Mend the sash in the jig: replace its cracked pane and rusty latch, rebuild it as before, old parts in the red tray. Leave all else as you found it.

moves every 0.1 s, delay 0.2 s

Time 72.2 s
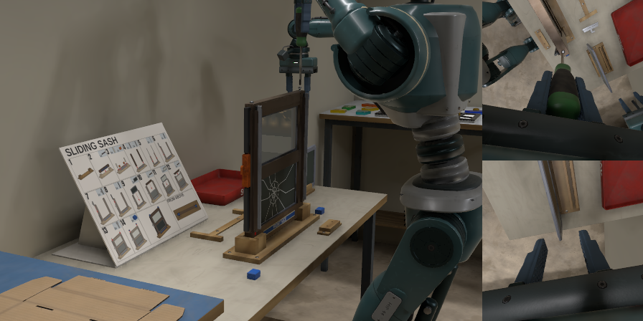C511 R546558769500600500411500545044e617503747 L542504692500600500467500594029e531463619

L501500500499560500500e495508503
L501500501499560500500
L501500501499561500500
L500501501499561500500e496508504
L500500500499561500500
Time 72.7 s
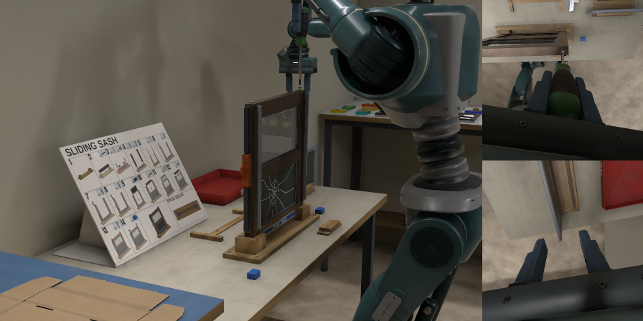C511 R545558769500600500411500545044e617503747 L541504692500600500568500574029e528467620

L501500500499560500500
L501500500499560500500e499502502
L501501500498560500500e502498500
L501500500499561500500
L501500500499561500500e500500500
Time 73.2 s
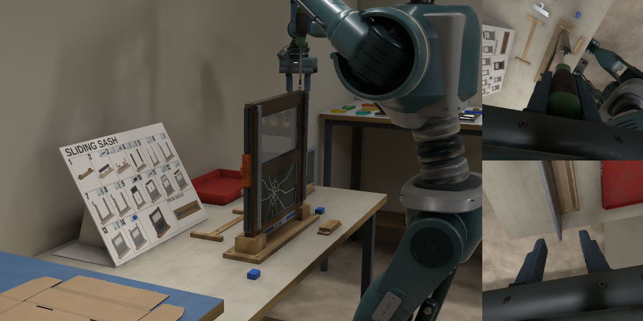C511 R545558769500600500411500545044e617503747 L542504692500600500593500463029e526471622

L500500500499561500500e501499499
L500499500499560500500e502496498
L501500499499560499500e500499499
L501500499499561500500
L500500499499561500500e499500499
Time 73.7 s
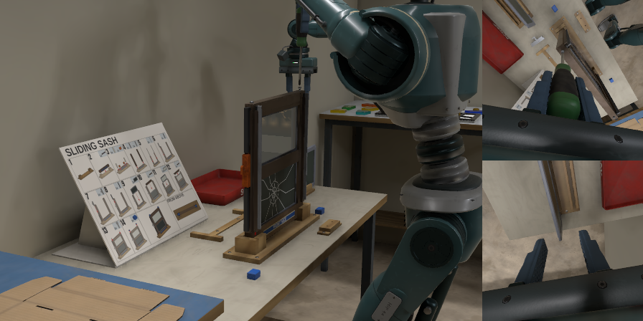C511 R546558769500600500411500545044e617503747 L542504692500600500510500400029e526471622

L500502500499561500500
L500503500499556500500e497503499
L500507500499536499500
L500508500500510499500
L500507500501479500500
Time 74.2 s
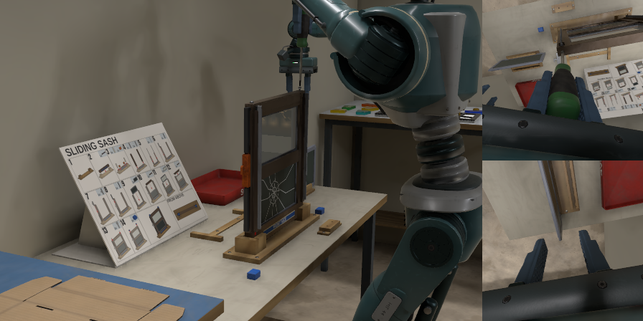C511 R546558769500600500411500545044e617503747 L542505692500600500417500444029e525472622

L500506500501454500500e500496497
L500506501500441500500e504494497
L500506502500439500500e505493498
L499506502500439500500e505493498
L499506501500438500500e505493498
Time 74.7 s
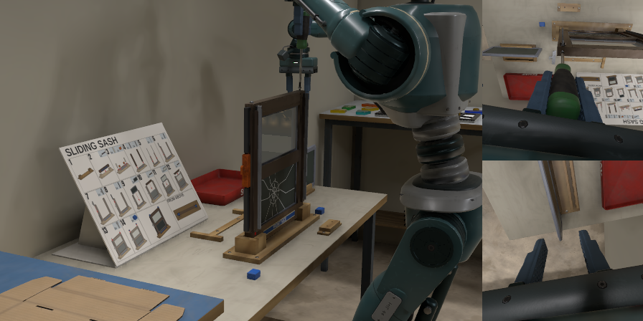C511 R546558769500600500411500545044e617503747 L542506692500600501446501416029e525470621

L499506501500438500500e505494497
L499506501500438500500e506494498
L499505501500438500500e504496498
L499505500500438500500e504496498
L499505500500439500500e505494498
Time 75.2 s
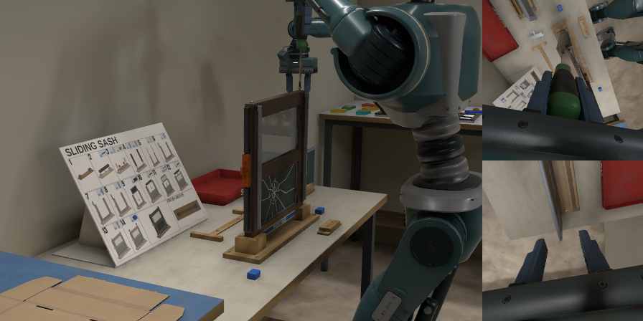C511 R546558769500600500411500545044e617503747 L542506692500600500550500413029e528466620

L499505500500439500500e507493497
L499505500500438500500e508492498
L499505500500438500500e504497499
L499505500500439500500e502499500
L499505500500439500500e499501500
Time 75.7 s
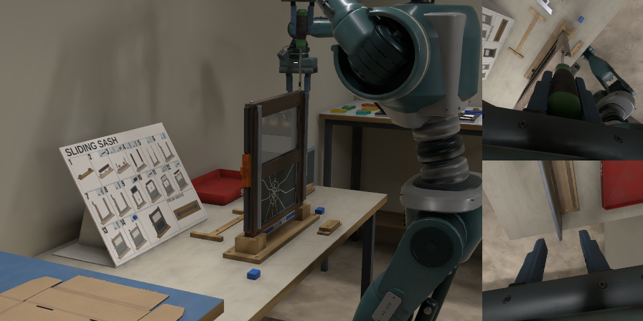C511 R546558769500600500411500545044e617503747 L542506692500600501600499505029e532462618

L500505500500438500500e499500500
L500505499500438500500e499500499
L500505499500438500500e500499499
L500505500500438500500e499502500
L500505500500438500500e499501500
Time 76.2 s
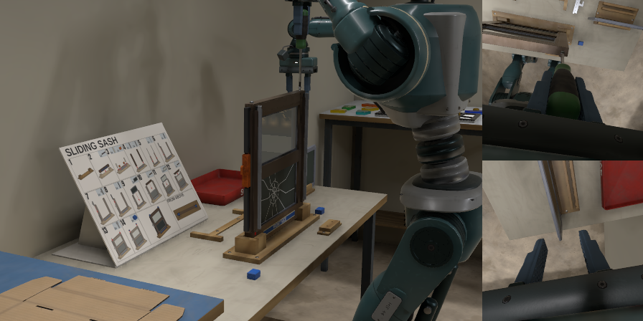C511 R546557769500600500411500545044e617503747 L541506692500600500542499591029e532461618

L500505500500439500500e499501500
L501504500501439500500
L501504500501443500500
L500504500500462500500
hold
